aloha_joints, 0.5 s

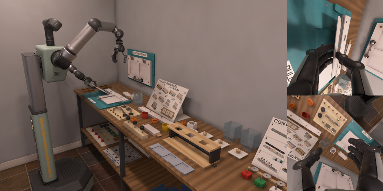R joints 140 18 -133 82 -75 50 13, 577 -181 1281, -1 0 -100, -65 76 1, 69, tips 0 -44 145, 23 43 146, 0 42 147, -23 43 147. L joints 78 72 -123 126 1 -51 -81, 524 301 939, 73 -1 -68, 68 0 73, 0, tips 0 8 142, 23 -8 146, 0 -9 145, -23 -9 145. Torso joints 828. Base. Camera -353 -1907 1619, 54 78 -32, 82 -57 0
[1.364, 1.261, -2.139, 2.201, 0.019, -0.889, -1.420, 0.00, 0.000, 0.008, 0.142, 0.023, -0.008, 0.146, 0.000, -0.009, 0.145, -0.023, -0.009, 0.145, 2.447, 0.306, -2.319, 1.437, -1.311, 0.874, 0.220, 0.55, 0.000, -0.044, 0.145, 0.023, 0.043, 0.146, 0.000, 0.042, 0.147, -0.023, 0.043, 0.147, 0.828, 0.000, 0.000, 0.000]

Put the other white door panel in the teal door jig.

[1.156, 1.221, -2.148, 2.137, 0.356, -0.864, -1.662, 0.00, 0.000, -0.023, 0.121, 0.023, 0.015, 0.132, 0.000, 0.013, 0.133, -0.023, 0.012, 0.133, 2.446, 0.306, -2.319, 1.436, -1.310, 0.874, 0.220, 0.54, 0.000, -0.044, 0.145, 0.023, 0.043, 0.146, 0.000, 0.042, 0.147, -0.023, 0.042, 0.147, 0.828, 0.000, 0.000, 0.000]
